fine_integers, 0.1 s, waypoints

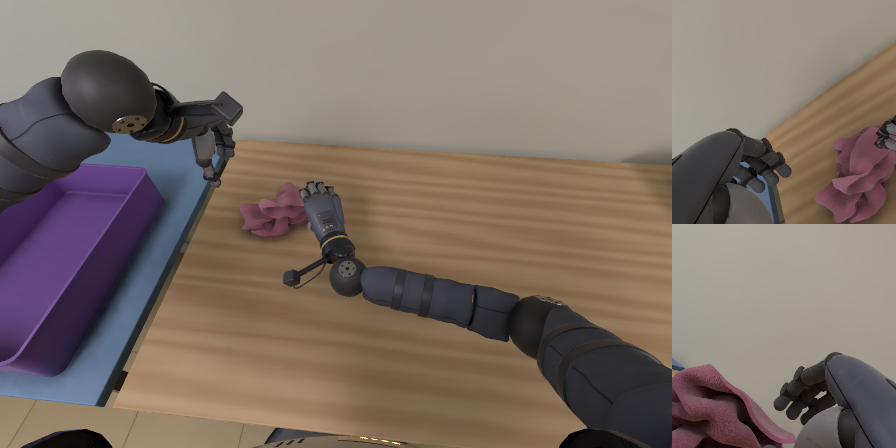R 580 64 885, 76 27 -59, 55 20 81, 32, tips 15 23 124, 21 70 125, 4 70 125, -13 71 122, -28 73 110. L 513 196 1068, 5 0 -100, -100 5 -5, 55, tips 15 -12 125, 21 -81 126, 4 -82 126, -13 -82 122, -27 -85 109. Base. Head 0 53. Camera 125 0 1409, 61 0 -80, 0 -100 0
57988,6406,88548,13863,19718,10057,3171,1512,2349,12413,2100,7026,12505,408,7016,12503,-1259,7083,12191,-2792,7259,10961,51283,19581,106808,-21353,22493,-570,5497,1476,-1166,12478,2131,-8131,12563,398,-8195,12580,-1276,-8175,12195,-2739,-8469,10942,0,0,0,-11,9200

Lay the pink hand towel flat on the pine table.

58201,6513,88531,13866,19719,10048,3131,1508,2395,12410,2102,7003,12553,406,7008,12507,-1264,7161,12197,-2786,7241,10960,51282,19580,106808,-21353,22492,-568,5524,1481,-1142,12477,2125,-8123,12564,401,-8214,12583,-1273,-8195,12197,-2703,-8404,10944,17,0,-6,-11,9221
